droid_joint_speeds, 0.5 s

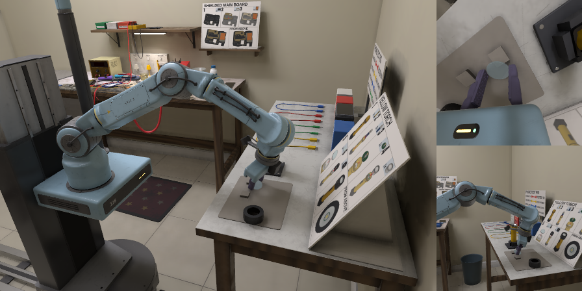R joints -15 58 -27 63 4 98 -25, 670 70 25, -25 21 -94, 35 93 12, 38. Torso joints 413. Base. Camera 849 -721 533, -33 84 -44, 94 35 -4

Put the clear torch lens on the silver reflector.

[0.00, -0.04, 0.00, -0.02, -0.06, 0.06, -0.02, 0.51, 0.000, 0.000, 0.000, 0.000]
